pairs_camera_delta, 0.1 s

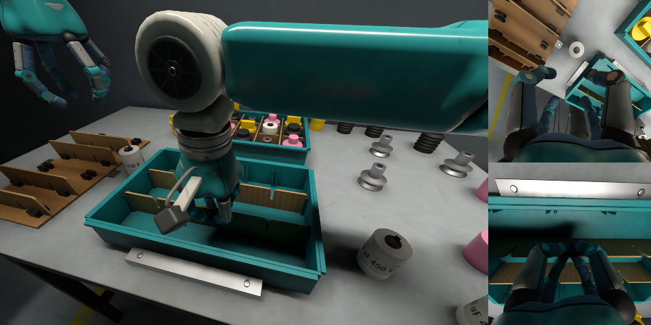R -46 80 288, -2 78 62, -55 -53 65, 5, tips 0 -9 122, 9 0 123, 0 9 123, -9 0 123. L -268 -115 299, -1 80 60, 40 -55 73, 56, tips 0 35 123, 34 0 123, 0 -34 123, -34 0 123. Base. Head 14 37. Camera 282, 0 -80 -60

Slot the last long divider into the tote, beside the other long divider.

R: position x=+0 y=+1 z=+1 rotation rx=+0.0 ry=+0.1 rz=+0.0 grip=+5 thumb thumb_x=+0 thumb_y=-3 thumb_z=-1 index index_x=+2 index_y=+0 index_z=+0 middle middle_x=+0 middle_y=+3 middle_z=-1 ring ring_x=-3 ring_y=+0 ring_z=-1 | L: position x=+0 y=+0 z=+0 grip=+1 thumb thumb_x=+0 thumb_y=+0 thumb_z=+0 index index_x=+0 index_y=+0 index_z=+0 middle middle_x=+0 middle_y=+0 middle_z=+0 ring ring_x=+0 ring_y=+0 ring_z=+0 | base forward=+0 left=+0 turn_left=+0.0
